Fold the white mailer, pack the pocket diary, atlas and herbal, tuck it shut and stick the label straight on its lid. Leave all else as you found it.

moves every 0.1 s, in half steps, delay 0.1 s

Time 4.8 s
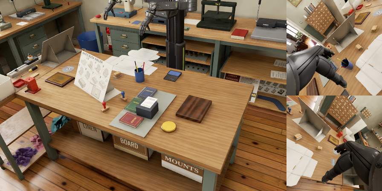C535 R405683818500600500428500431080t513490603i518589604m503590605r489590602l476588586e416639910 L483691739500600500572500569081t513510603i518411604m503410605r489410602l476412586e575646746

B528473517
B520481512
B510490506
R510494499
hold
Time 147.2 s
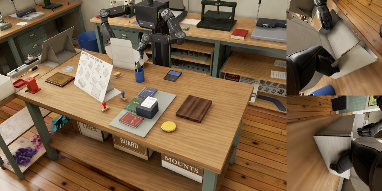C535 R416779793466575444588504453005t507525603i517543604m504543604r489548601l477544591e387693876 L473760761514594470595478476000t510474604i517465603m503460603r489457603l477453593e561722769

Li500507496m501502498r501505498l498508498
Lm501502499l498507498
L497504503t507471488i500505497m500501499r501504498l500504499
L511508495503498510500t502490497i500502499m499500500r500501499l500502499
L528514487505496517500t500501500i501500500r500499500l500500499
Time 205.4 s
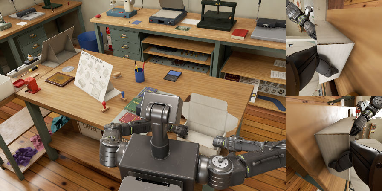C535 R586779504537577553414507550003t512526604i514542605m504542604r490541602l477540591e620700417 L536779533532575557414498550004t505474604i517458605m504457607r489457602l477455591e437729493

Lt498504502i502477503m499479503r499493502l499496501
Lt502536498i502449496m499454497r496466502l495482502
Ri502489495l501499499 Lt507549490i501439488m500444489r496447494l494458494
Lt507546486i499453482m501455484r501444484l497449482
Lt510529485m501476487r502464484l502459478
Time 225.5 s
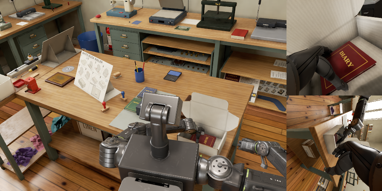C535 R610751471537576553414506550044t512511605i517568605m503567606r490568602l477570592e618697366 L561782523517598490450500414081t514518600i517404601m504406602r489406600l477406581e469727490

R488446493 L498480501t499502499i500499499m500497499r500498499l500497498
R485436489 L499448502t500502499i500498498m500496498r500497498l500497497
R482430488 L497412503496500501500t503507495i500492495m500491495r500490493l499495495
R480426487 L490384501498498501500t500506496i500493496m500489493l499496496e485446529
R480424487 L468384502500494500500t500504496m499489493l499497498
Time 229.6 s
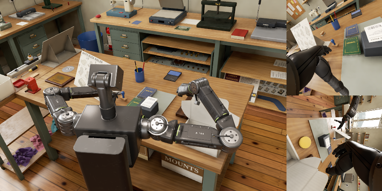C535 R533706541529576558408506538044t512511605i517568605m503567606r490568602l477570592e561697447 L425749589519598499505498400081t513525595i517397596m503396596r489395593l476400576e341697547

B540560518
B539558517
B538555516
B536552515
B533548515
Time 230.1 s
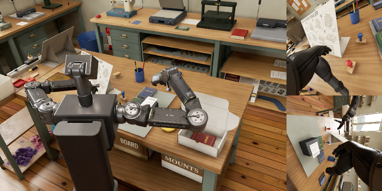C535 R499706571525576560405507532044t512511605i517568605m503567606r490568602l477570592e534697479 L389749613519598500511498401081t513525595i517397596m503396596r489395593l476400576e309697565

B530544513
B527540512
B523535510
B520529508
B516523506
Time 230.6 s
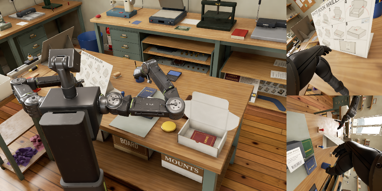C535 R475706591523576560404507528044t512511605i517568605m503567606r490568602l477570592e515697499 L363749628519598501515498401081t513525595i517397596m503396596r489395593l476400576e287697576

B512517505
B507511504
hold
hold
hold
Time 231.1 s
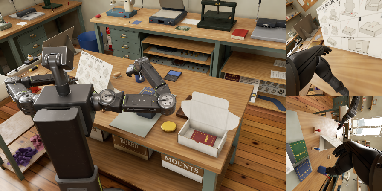C535 R467706597522576561404507526044t512511605i517568605m503567606r490568602l477570592e510697504 L355749632519598501517498401081t513525595i517397596m503396596r489395593l476400576e281697579

hold
hold
hold
hold
hold
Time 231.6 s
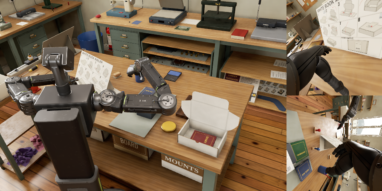C535 R468706597522576561404506526044t512511605i517568605m503567606r490568602l477570592e511697505 L355749632519598501517498401081t513525595i517397596m503396596r489395593l476400576e281697579

hold
hold
hold
hold
Rt500499500i500502500m500501500
Rt500491500i500512498m500507499r500502500
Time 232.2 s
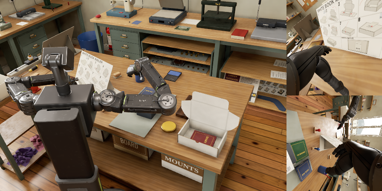C535 R468706597522576561404506526044t512511605i517568605m503567606r490568602l477570592e511697505 L355749632519598501517498401081t513525595i517397596m503396596r489395593l476400576e281697579

Rt500476497i500527494m500518498r499513499l499506498
Rt500466489i500535487m500533491r500524496l499517493
Rt499469486i500526489m500532489r500533491l498527486
Rt498480487i500517490m500526488r500529488l498527482
Rt501491492m500513492r500519490l500517487
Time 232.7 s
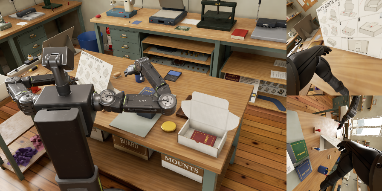C535 R468706597522576561404506526080t511473593i518606593m503604595r490602594l475596580e511697505 L355749632519598501517498401081t513525595i517397596m503396596r489395593l476400576e281697579

Rt501496496r500509493l500508492
Rm500502498r500504497l500504495
R502508506498502501500t500504504i500495504m500495504r500495504l501498502 L490500494
R507528525495504503500m500495504r500496504 L470500489
R511552549489506507500i500495504m500495504r500495504 L447502481
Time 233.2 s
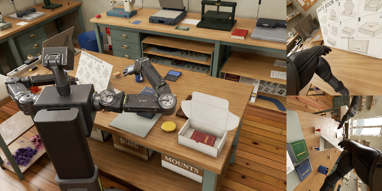C535 R468707598522577560404506527080t512472592i518606593m503607594r489607591l476601575e511697505 L354749632519598501517498401081t513525595i517397596m503396596r489395593l476400576e280697578

R516574570484510510500t500503502 L423504473
R520590586482512511500i500498501m500499500 L404506465
R524600593480514511500t500498498i500499500m500499500 L393506462
R525604597480514511500t501500500i500499501 L390506459
R525606597478514512500t500506504i500496503m500498502 L388506459
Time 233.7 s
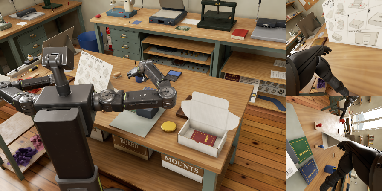C535 R473724614519585548406502533080t513473593i517603595m503604595r489605593l476599576e511692518 L337750626519598501517498401081t513525595i517397596m503396596r489395593l476400576e267697564

R527606596478516512500t500501501i500501500m500501500 L388506461
R528606598481516513500t500505503i500498501m500498501 L388506461
R528606598481516513500t500498499i500503498m500501500e470496613 L388506461
R528606598481514513500t500498499 L388506459
R528604598480514511500 L390506460
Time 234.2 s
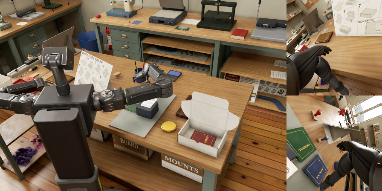C535 R478746633515593533409499542080t513476596i517603595m503604596r489605593l476600576e508691539 L315752619519598501517498401081t513525595i517397596m503396596r489395593l476400576e256696543

R528604598480514511500 L393506462
R524598593482514511500 L402506464
R521584579484512510500 L416504470
R513562559489510507500 L438502477
R507538533
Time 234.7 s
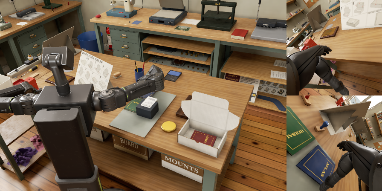C535 R483764650509598520413498550080t513475595i517604595m503604596r489605593l476600576e496699561 L296753613519598501517498401081t513525595i517397596m503396596r489395593l476400576e253693526

hold
L495498495
hold
hold
hold
R502522493
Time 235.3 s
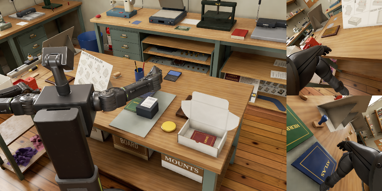C535 R483766652509598519414498551080t513475595i517604595m503604596r489605593l476600576e494701564 L294753612519598501517498401081t513525595i517397596m503396596r489395593l476400576e253693524

R505546488500502500500
R507564486
R507566488e487532507
R504558491
R503548495
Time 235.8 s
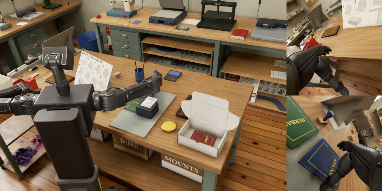C535 R484777650509598519414498552080t513475595i517604595m503604596r489605593l476600576e492706564 L294753612519598501517498401081t513525595i517397596m503396596r489395593l476400576e253693524

R501530496
hold
hold
hold
hold
Rt500503501i500497502m500497502r500497502l500497503
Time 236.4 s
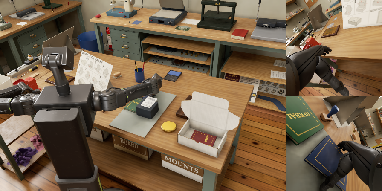C535 R484781650509598519414498552080t513475595i517604595m503604596r489605593l476600576e491708565 L294753612519598501517498401081t513525595i517397596m503396596r489395593l476400576e253693524

Rt500505503i500494504m500494504r500495504l500495505
Rt500504503
Rt500502501i500497502m500495503r500495503l500495504
Rt500501501i500501499m500495503r500494503l500496503
Rt500501501m500495503r500494503l500496503
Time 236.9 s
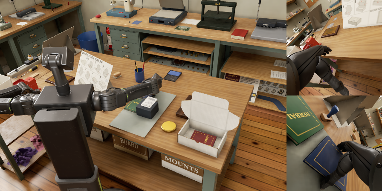C535 R484781650509598519414498552080t513479598i517599598m503597601r490598597l476593582e491708565 L294753612519598501517498401081t513525595i517397596m503396596r489395593l476400576e253693524

Rt500503502m500497502r500496503l500496503
Rt500504502m500501499r500496503l500496503
Rr500496503l501495503
Rt500505502i500497502m500497501r500498501l500501499
Rt500512504i500494503m500494502r500497501
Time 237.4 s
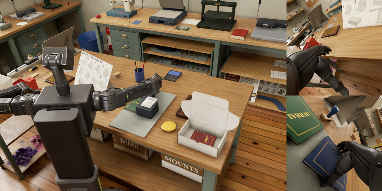C535 R484781650509598519414498552080t513482599i517600597m503596602r489594601l477587586e491708565 L294753612519598501517498401081t513525595i517397596m503396596r489395593l476400576e253693524

Rt500517505i500491504m500492503l500503498
Rm500494501r500496501
Rt500517504i500494502m500491502r501494502l500499501
hold
Rl500498501
Rt499517504
Ri500494503r501494502
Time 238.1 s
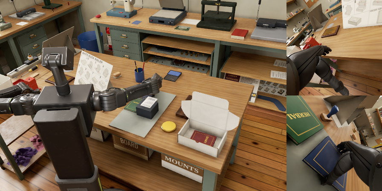C535 R484781650510598519414499552080t513485601i517596599m503594603r489594601l476588585e491708565 L294753612519598501517498401081t513525595i517397596m503396596r489395593l476400576e253693524

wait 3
R500482500
R500460500
R500426500t497515503r501493502
R499398496
R499380488498504501500e531434475
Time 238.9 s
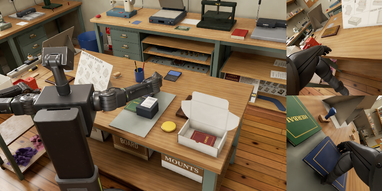C535 R484774650510598519414499552080t514486601i517596600m503595603r489594601l476588585e494703563 L294753612519598501517498401081t513525595i517397596m503396596r489395593l476400576e253693524

R500378475496508499500e535428466
R499402440485520500500e543428443 Le501500504
R500434405477530498500
R501458378471538499500
R503470363469540500500
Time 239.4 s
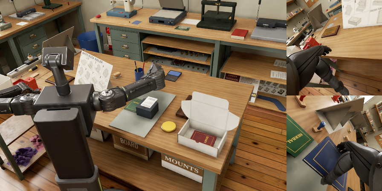C535 R484755641512599510421504561080t514486601i517596600m503595603r489594601l476588585e503690551 L294753612519598501517498401081t513525595i517397596m503396596r489395593l476400576e253693524

R507474360469542502500t496514503m501491502r501492502
R509476359470540504500
R512478358470540504500
R517480359470540506500
R521482358472540505500
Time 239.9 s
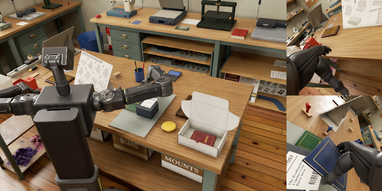C535 R486750613510599487439516578080t513486601i518596600m503595603r489594600l476588585e511691528 L294753612519598501517498401081t513525595i517397596m503396596r489395593l476400576e253693524

R527482359472540505500
R533486359474540505500e497548379
R538488360476540504500e490540376
R543490363478540504500e483528378
R549492363480540501500e476502376
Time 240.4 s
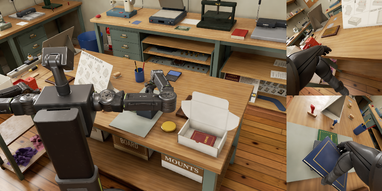C535 R491748586501595470461528588080t513486601i518596600m503595603r489594600l476588585e510699503 L294753612519598501517498401081t513525595i517397596m503396596r489395593l476400576e253693524

R560494364481540499500e470478376
R566496367484540494500e463458383
R576500371487542491500e457438389 Le501498502
R581502375490542486500e451422399
R591506381493540481500
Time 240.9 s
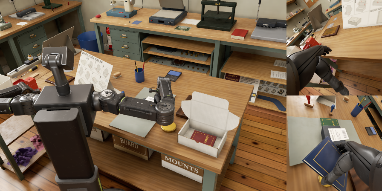C535 R503747560493592462487537592080t513486601i518596600m503595603r489594600l476588585e503692480 L294753612519598501517498401081t513525595i517397596m503396596r489395593l476400576e253693525

R595508388496540476500
R603512397501538473500
R607516404505538470500
R613522410507538465500e458496449
R615526418511536462500t496513503r501491503e461510452
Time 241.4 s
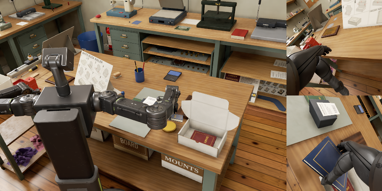C535 R522750539497593463518537591080t513486601i518596600m503595603r489594600l476588585e493685466 L294753612519598501517498401081t513525595i517397596m503396596r489395593l476400576e253694524

R619528425514536459500
R623530433520532460500
R623532439528528466500
R622534445537522474500t497514503i500494502r501490503e480560480
R606530454539518482500
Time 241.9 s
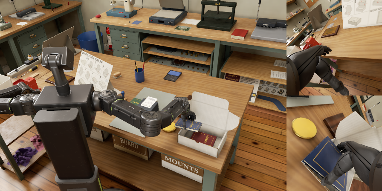C535 R546756525513596474546518587080t512485601i518596600m504594603r489594601l476588585e487691459 L294753612519598501517498401081t513525595i517397596m503396596r489395593l476400576e253693525

R586526465534512487500
R554516478522508490500
hold
R512502497505502497500
hold
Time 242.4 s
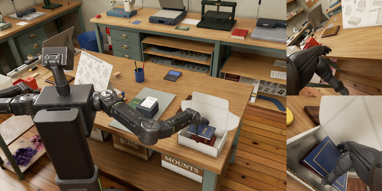C535 R560760520518598490553499585080t512485601i518596600m504594603r489594601l476588585e485699458 L295753612519598501517498401081t513525595i517397596m503396596r489395593l476400576e253693525

hold
R500498500t498514503r501489503
R500502500
R502518501
R505542503500502500500
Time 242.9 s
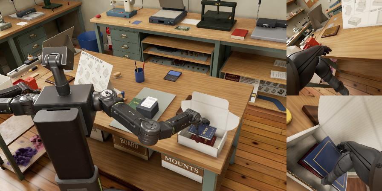C535 R560761520519598491553498585080t513485601i518596600m504594603r489594601l476588585e486699459 L294753612519598501517498401081t513525595i517397596m503396596r489395593l476400576e253693525

R508564506500504500500
R510578506500506500500
R508574506
R505562503
R502548499e505528511
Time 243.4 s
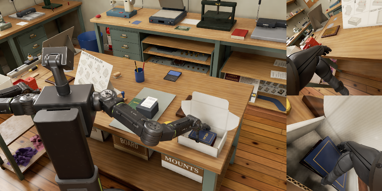C535 R562774521518598490555498583080t513485601i518596600m504594603r489594601l476588585e489705462 L295753612519598501517498401081t513525595i517397596m503396596r489395593l476400576e253693525

R500536500
hold
R498510501
hold
hold
hold
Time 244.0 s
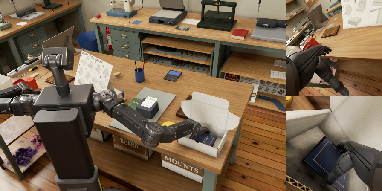C535 R562779521518598490555498583080t513486601i517596599m503595603r489594601l476588585e489707463 L294753612519598501517498401081t513525595i517397596m503396596r489395593l476400576e253693525

Rt498510502i500496501m500494501r501492502
Rt499503501i500499501m500498501r500497501
R499500498t500499500i500501500m500501500r500501500
Rt500498499i500501499m500501499r500501499l500502499
Rt499498499i500501499m500501499r500501499l500503498
Rt499498498i500502498m500502498r500502498l500503498
Rt500495497i500506496m500507495r500506496l500507495
Rt502492495i500507495m500508494r501507495l500508494
Rt500494496i500505497r501507495l500507494
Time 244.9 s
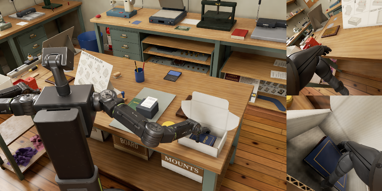C535 R562779521518598490555498583080t513478597i517603595m503602598r489601596l476596580e489707463 L294753612519598501517498401081t513525595i517397596m503396596r489395593l476400576e253693525

Ri500501500m500502498l499505496
R500498500t499499499i500499501r500502498
R500490500
R500476500l500501499
R500446500
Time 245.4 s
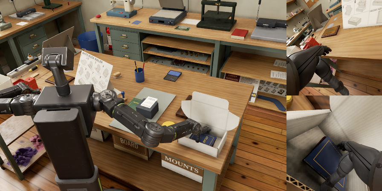C535 R562778521518598490555498583080t512475595i517604595m503604596r490605593l475601575e489707463 L294753612519598501517498401081t513525595i517397596m503396596r489395593l476400576e253693525

R494416502
R473402507500496500500e483452474
R444404517501492502500
R413430529499484502500e473432468
R385458543499478502500e483412482
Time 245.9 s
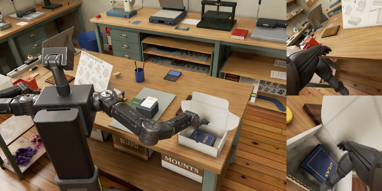C535 R556762523519598491552498585080t512475595i517604595m503604596r490605593l475601575e485698458 L294753612519598501517498401081t513525595i517397596m503396596r489395593l476400576e253694525

R370480555499472504500e493396496
R364492565500466506500e503398510
R364498573500462508500e508426516
R367500578498460509500 L500500500
R371500585498456509500
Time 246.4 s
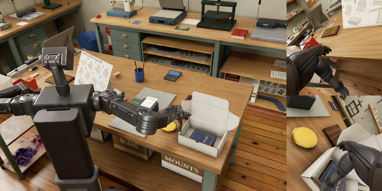C535 R531759536518598493533500595080t512475595i517604595m503604596r490605593l476601575e485681459 L294753612519598501517498401081t513525595i517397596m503396596r489395593l476400576e253693525

R377498592498454509500
R383498597500452508500e542504543
R386498602500450508500e552512555
R390498607500450508500e560518571
R394496610498448509500e567518582
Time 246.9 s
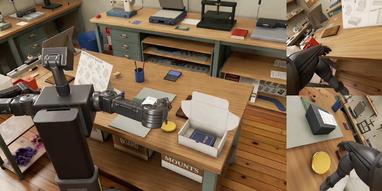C535 R508758555515599497501503600080t512475595i517604595m503604596r490605593l476601575e493682467 L294753612519598501517498401081t513525595i517397596m503396596r489395593l476400576e253694524

R397496612498446509500e568518596
R401496613498446509500e566524611
R402496615498446509500e562530624
R405496618499444511500e555532632
R405494618501444510500e545540641
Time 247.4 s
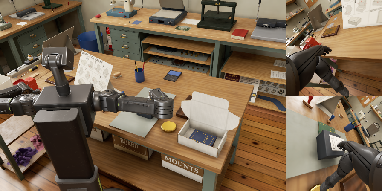C535 R488758578510600500465504594080t512475595i517604595m503604596r490605593l476601575e507687489 L294753612519598501517498401081t513525595i517397596m503396596r489395593l476400576e253693525

R407494617501442510500
R407494617500442508500
R407494617500440508500
R406494616500440508500
R409494611500442508500
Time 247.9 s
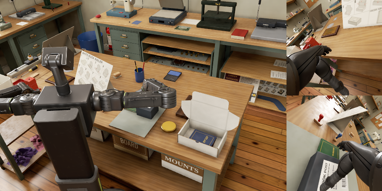C535 R470757602503600501431501572080t512475595i517604595m503604596r490605593l476601575e511694519 L294753612519598501517498401081t513525595i517397596m503396596r489395593l476400576e253693525

R419494594500450508500
R434494573500460506500
R458496544501474504500
hold
R491498506
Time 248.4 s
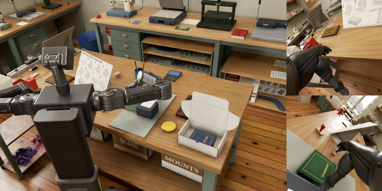C535 R458756616499600501415499552080t512475595i517604595m503604596r490605593l476601575e508698539 L294753612519598501517498401081t513525595i517397596m503396596r489395593l476400576e253693524

hold
hold
hold
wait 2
R503500497
hold
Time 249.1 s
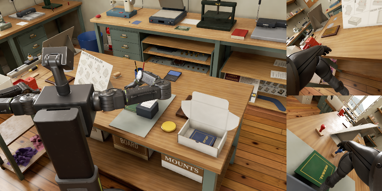C535 R458756617499600501414499552080t512475595i517604595m503604596r490605593l476601575e508698539 L294753612519598501517498401081t513525595i517397596m503396596r489395593l476400576e253693524

hold
hold
hold
R484474494t500505503i500495504m500494504r500494504l501495505
R465450486501500502500t500511507i500489508m500489508r500489508l501490509
R439424473t500511507i500488508m500488508r500488508l501489509
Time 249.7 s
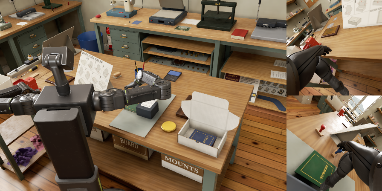C535 R457754616499600501414499552080t512479597i517600599m503599600r490600597l476596579e508697539 L294753612519598501517498401081t513525595i517397596m503396596r489395593l476400576e253693524

R425420458t500508505i500486507m500488506r500487506l500490507
R430464438501502502500i500488504m500486502r500486503l500493505
R446520421t500507503i500494502m500494501r500494501l500496502
R472576418501502504500t500507502i500496500m500495500r500495500l500495503
R494608421i500497500m500497500l500500501
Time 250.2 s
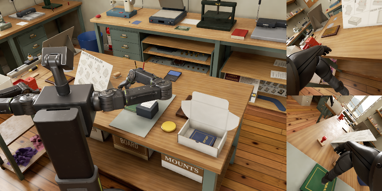C535 R445750605498600502415497553080t512491604i517584605m503584605r490584602l477585587e509696534 L294753612519598501517498401081t513525595i517397596m503396596r489395593l476400576e253693524

R509622432t500504501m500497500r500497500l500497502
R516624442t500504501i500499500m500500499l500499501
R516612457t500510502i500496501m500499500l500498501
R513594472t500502500i500499500
R511570493t500506501i500497501m500498501
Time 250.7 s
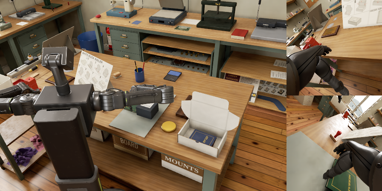C535 R446773595497600502415496553068t512500606i517580606m503581605r490582602l477582589e510700529 L294753612519598501517498401081t513525595i517397596m503396596r489395593l476400576e253693524

R515550509t501509501i500495500m500496500
R520530528t500498499i500502499m500501500
R527514540e494502526
R531504548
R532500552t500496499
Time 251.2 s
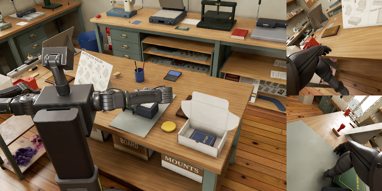C535 R450779600497600502415496552070t513498605i517581605m503581605r490582602l477582589e509702534 L294753612519598501517498401081t513525595i517397596m503396596r489395593l476400576e253693524

R532500552r499500500
R529498548
R524498535
R513498519502500501500r499500500
hold
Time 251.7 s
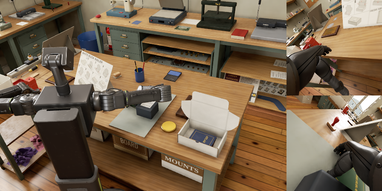C535 R456779608497600502415496552072t513497604i517582605m503582605r490582602l477582589e507703538 L294753612519598501517498401081t513525595i517397596m503396596r489395593l476400576e253693524

hold
hold
hold
R498482494t500498500i500502500m500502500r500502500l500502499
R495466495t500493499i500504500m500508500r500507500l500506497
R489452515499500498500t500488496i500512496m500513497r500513497l500511493
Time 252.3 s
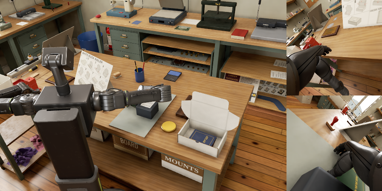C535 R456778608496600503415495552074t513496604i517583605m503583605r489583602l477582589e508702537 L294753612519598501517498401081t513525595i517397596m503396596r489395593l476400576e253693524

R485450545t500485494i500516493m500516494r501512496l500514490
R491458577t500485492i500516492m500511494r501512493l500512491
R507468597499500498500t499489493i500511493m500510493
R539476593498500499500t498494496r500508495
R567478575499500496500t500498498l499504496
